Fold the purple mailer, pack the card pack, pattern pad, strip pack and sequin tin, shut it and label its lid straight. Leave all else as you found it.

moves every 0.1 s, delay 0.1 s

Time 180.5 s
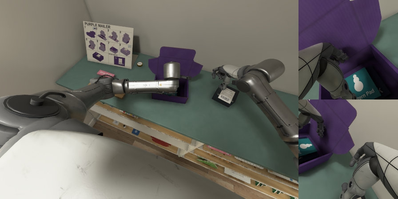C558 R595625354498600509476491597030t515519623i516583624m507547580r489543571e629602245 L540648375508600499481501402104t509510633i525388635m507388635r489387631e444611335 E524557

Le497473519
hold
L499499499
hold
hold
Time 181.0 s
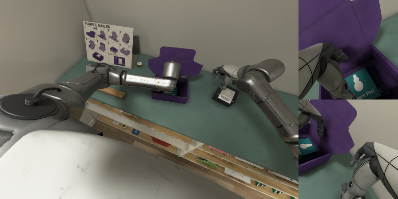C558 R595625354498600509476491597030t515519623i516583624m507547580r489543571e629601245 L540647375509600498480500402104t509510633i525388635m507388635r489387631e441599343 E524557

L494490488t500498501i500502501m500503500r500503500
L486482478t501494501i500506501m500507500r500506500
L471485487t501491500i500509500m500510500r500509500
L458493501499502501500t502490500i500508499m500510500r500510500e460489499
L451498510499503501500t500502498i500505498m500505500r500510500e453484497
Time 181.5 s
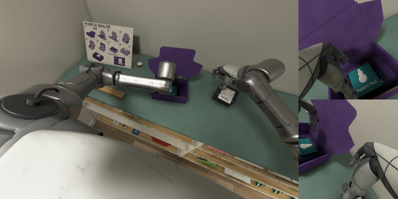C558 R595625354498600509476491597030t515519623i516583624m507547580r489543571e629601246 L531642370509600499480500402091t510504634i525397637m507396635r489395631e434599343 E524557

L450500513499503500500t498516494m500505500r500505500e451483494
L450499513499503500500t498514496i500504500m500504500r500503500
L451499513t499503500
L452499512500502500500t501494503
L451499513500503500500t501491502e459476487
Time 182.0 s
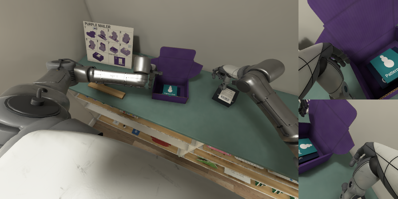C558 R595625354498600509476491597030t515519623i516583624m507547580r489543571e630602245 L505642377508600497475499403093t509512632i525403635m507403635r489403631e408590338 E524557

L451500513499503500500t502490501e462473487
L451500513499502500500t501491501e465474485
L451500514500502500500t501494500
L452499515500502501500t501494500
L453499517499502501500t501495500
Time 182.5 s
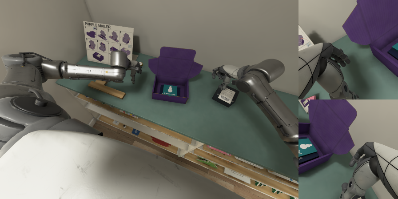C558 R595625354498600509476491597030t515519623i516583624m507547580r489543571e630602245 L478643386508600496470498405079t511499634i525404635m507404635r489403631e387576330 E524557

L455499519499502500500i500502500m500501500
L455499520500502500500t500498500i501500500
L455498521500502500500
L455498521500502500500i500499500e493477497
L455499521500502501500
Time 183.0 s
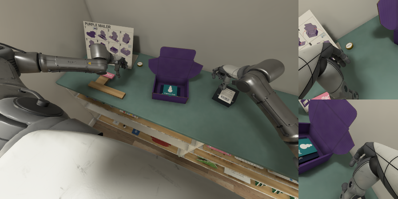C558 R595625355498600509476491597030t515519623i516583624m507547580r489543571e630602246 L453643397507600494466497406074t511494634i525404635m507404635r489403631e376563323 E524557

L456498522500502501500
L456499522500503500500
L456500521500503500500
L457503520500502501500
L463512517500502501500m500499500
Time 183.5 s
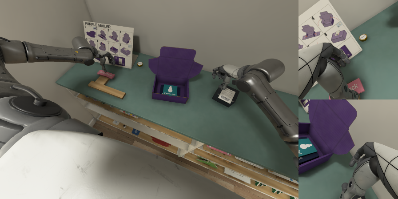C558 R595625355498600509476491597030t515519623i516583624m507547580r489543571e630601246 L428643410507599493461496408074t511494634i525404635m507404635r489403631e374552322 E524557

L472522513
L484529508
L493530503
L498519500
hold
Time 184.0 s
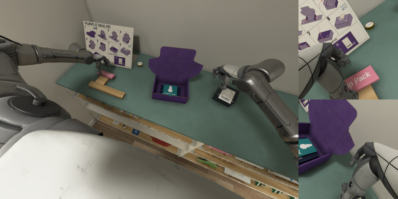C558 R595625354498600509476491597030t515519623i516583624m507547580r489543571e630601245 L417657416507599492460496409074t511494634i525404635m507404635r489403631e378558325 E524557

hold
hold
hold
hold
L502499498
hold
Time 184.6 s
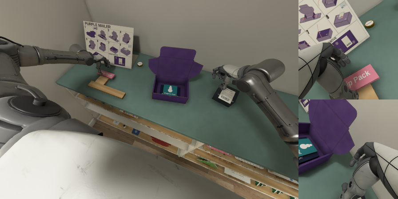C558 R595625354498600509476491597030t515519623i516583624m507547580r489543571e630601245 L417657416506600493460496409074t511494634i525404635m507404635r489403631e378559326 E524557

hold
L501498498
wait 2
L500511500t501496500i500504500m500504500r500503500
L500523501500501500500t501494500i500505500m500505500r500505500
L501523501i500505500m500505500r500505500e512516509
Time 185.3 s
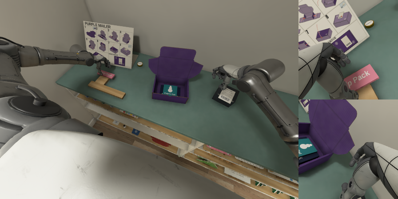C558 R595625354498600509476491597030t515519623i516583624m507547580r489543571e630601246 L417659416506600493460496409073t511493634i525405635m507404635r489403631e379561326 E524557

L501515500t501495500i500505500m500505500r500505500
L501506498t501495500i500505500m500505500r500505500
L500501497i500505500m500505500r500505500
Lt501496500i500505500m500505500r500505500
Lt501496500i500505500m500505500r500505500
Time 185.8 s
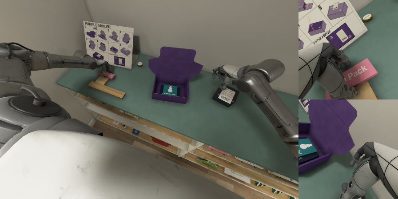C558 R595625354498600509476491597030t515519623i516583624m507547580r489543571e630602245 L417667417506600492459496409056t513485634i525413635m506413635r489412631e381566328 E524557

Lt501496500i500505500m500505500r500505500
Li500505500m500505500r500505500
Lt501496500i500505500m500505500r500505500
Li500505500m500499500r500505500
Lt501496501i501500500m500499500r500505500
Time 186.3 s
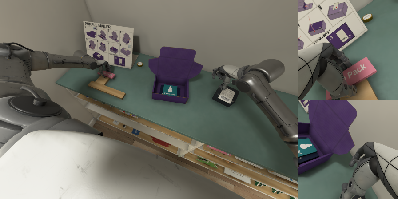C558 R595625354498600509476491597030t515519623i516583624m507547580r489543571e630602245 L417667417506600492459496409045t513481634i525421635m506420635r489420631e381566328 E524557

Lt500495500i500503500m500502500r500504500
Lt500491499i499505499m500504499r500501500
Lt501489498i499508499m500506499r500502499
Lt501488498i499508498
Lt501487498i499509499
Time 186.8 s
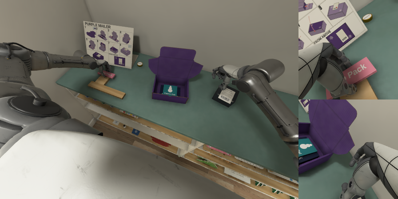C558 R595625354498600509476491597030t515519623i516583624m507547580r489543571e630602246 L417667417506600492459496409041t514479634i525422636m506422635r489423631e381566328 E524557

L501498498t501486497i499509498
L501490498t501484497i499510498m500504499
L501479498t501483497i499511498
L500466499t501482496m500505499
L502458498t501482496
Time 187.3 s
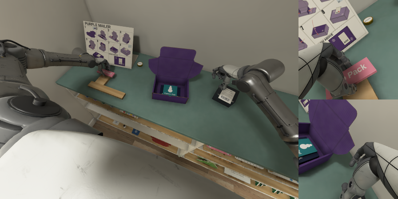C558 R595625354498600509476491597030t515519623i516583624m507547580r489543571e630602245 L417661416506600492459496409040t514479634i525423636m507423635r489423631e380563327 E524557

L511459493500499500500t501482496i499511497
L521464487t501482497r500503500
L533477482500498500500t501483497
L542491477500497500500t501482496
L547498475500497499500t501482496m500504499r500503499
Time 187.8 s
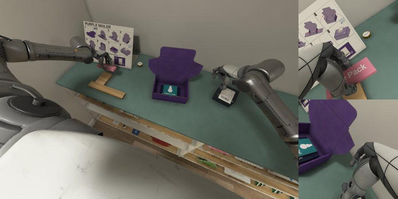C558 R595625354498600509476491597030t515519623i516583624m507547580r489543571e630602246 L428644411506600493461496408040t514479634i525423635m507423635r489423632e375552323 E524557

L547499475500497499500t501482496
L547499475500497500500t501482496
L547500474499497500500t500482497
L546500474499497499500t500482497e511519509
L546499475500498499500t500482497e514520511
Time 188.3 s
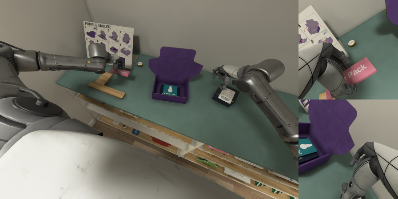C558 R595625355498600509476491597030t515519623i516583624m507547580r489543571e630602246 L453644397506600493467496406040t514479634i525423635m507423635r489424631e376561323 E524557

L547499476500498500500t500482496e517524512
L548499477500497500500t500481496e521527514
L549498479500497500500t500481496e525527516
L549499481500497500500t500482496e530527518
L550499483t500482496e535526519
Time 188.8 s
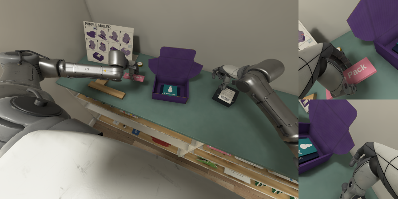C558 R595625355498600509476491597030t515519623i516583624m507547580r489543571e630602246 L479644385507600494473496404040t514479634i525423635m507423635r489424631e385574330 E524557

L550499484500498500500t500482496e539527518
L550498485500497500500t500482496e542525518
L550499485500497500500t500482496e545523517
L550499485500497500500t500482496e547521515
L550499486500497500500t500482496e549519513
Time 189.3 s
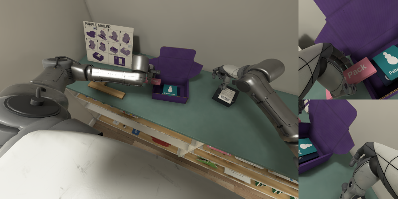C558 R595625354498600509476491597030t515519623i516583624m507547580r489543571e630601246 L507644377507600494478496403040t514479634i525423635m507423635r489424631e406587339 E524557

L548500490t500482496e548516510
L545502494500499500500t500482496e546512508
L541504498t500482497e543509506
L537506501t500482497e539508504
L530511503t500482496e532508501
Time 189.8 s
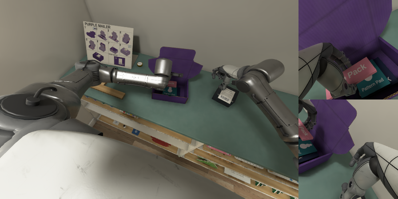C558 R595625354498600509476491597030t515519623i516583624m507547580r489543571e629602245 L532646374507600494481495402040t514479634i525423635m507423635r489424631e431596344 E524557

L523519502t500481496e525510498
L512527501t500481496e515513494
L503532499t499482496e507514491
L498527499t499482496e503512492
L497520499t499482496e502509494
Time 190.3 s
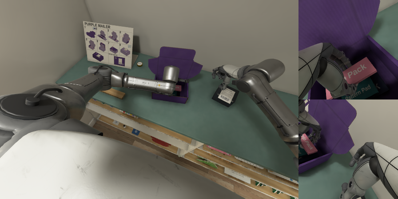C558 R595625354498600509476491597030t515519623i516583624m507547580r489543571e629602245 L540659374507600494480495402040t514479634i525423635m507423635r489424631e443601342 E524557

L498513499t499482496r500502500e502506496
L499509500t499482496e502504497
Lt499482496e502502498
L499501499t499482496m500503500r500503499
Lt499481496
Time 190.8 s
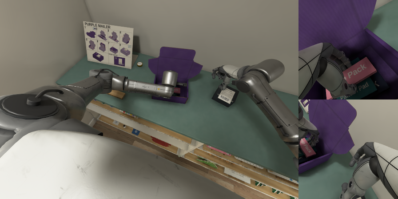C558 R595625354498600509476491597030t515519623i516583624m507547580r489543571e629602246 L540665375507600494481496402040t514479634i525423635m507423635r489424631e443604340 E524557

Lt499481496i500510498
Lt499486497i500508498m500502500r500502500
Lt500495499i500503499m500501500r500501500
Lt500501500i499500500m500499500r500499500
Li499499500
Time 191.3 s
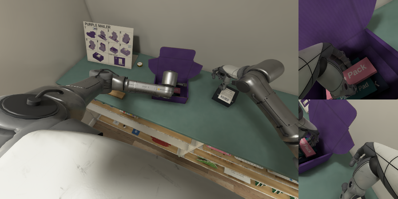C558 R595625354498600509476491597030t515519623i516583624m507547580r489543571e629602246 L540665375508600494481496402041t513481634i525423635m507423635r489424631e443605340 E524557

Li500499500m500498500r500499500
Lt500499500i500498500r500498500
Lt500502500i500497500m500495501r500497500
Lt499505500i500492500m500490501r500491500
Lt499507499i500491500m500486501r500491500
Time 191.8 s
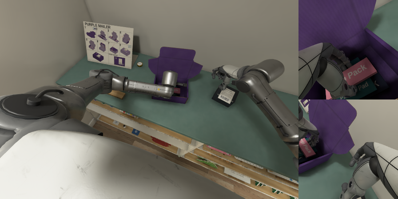C558 R595625354498600509476491597030t515519623i516583624m507547580r489543571e629602246 L540665375508600494481496402046t513483634i525420635m507422634r489420631e443605340 E524557

Lt499503500i500494500m500486501r500493500
Lt500499500m500489502
L499501499t500498500m500492502
L499500499m500493502
L499496499
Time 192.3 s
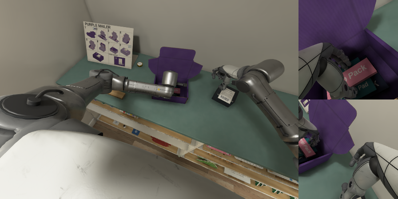C558 R595625355498600509476491597030t515519623i516583624m507547580r489543571e629602246 L540665375508600495481496402058t513486634i525413635m506411635r489412631e443605340 E524557

L499490500
L499478500m500501500
L499467499m500506499e499486510
L499463499m500506499e499484511
L499466499e501485510
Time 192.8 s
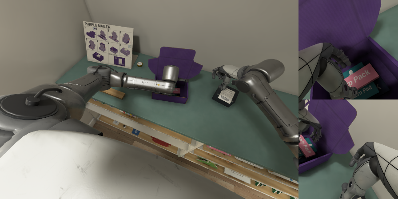C558 R595625354498600509476491597030t515519623i516583624m507547580r489543571e629602245 L540654375508600494481496402059t513486634i525413635m507410635r489412631e442601342 E524557

L499479499m500502500e502490506
hold
hold
hold
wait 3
L498500499
